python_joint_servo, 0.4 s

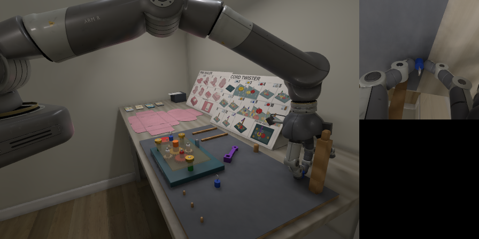R joints 41 70 -21 55 0 65 -51, 508 -584 37, -4 -8 -100, 91 -42 0, 14, tips 0 -19 176, 30 125 157, 0 18 178, -30 124 157. Torso joints 805. Base. Camera -63 -547 374, 79 52 -32, 53 -85 -8
arm.servo_j([0.721, 1.224, -0.358, 0.957, 0.000, 1.134, -0.895])
arm.gripper.move(0.014)
arm.move_thumb(0.000, -0.019, 0.176)
arm.move_index(0.030, 0.125, 0.157)
arm.move_middle(0.000, 0.018, 0.178)
arm.move_ring(-0.030, 0.124, 0.157)
torso.move(0.805)
base.move(0.000, 0.000, 0.000)

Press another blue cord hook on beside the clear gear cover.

arm.servo_j([0.717, 1.207, -0.360, 0.971, -0.002, 1.137, -0.898])
arm.gripper.move(0.000)
arm.move_thumb(0.000, -0.013, 0.174)
arm.move_index(0.030, 0.114, 0.165)
arm.move_middle(0.000, 0.007, 0.174)
arm.move_ring(-0.030, 0.113, 0.166)
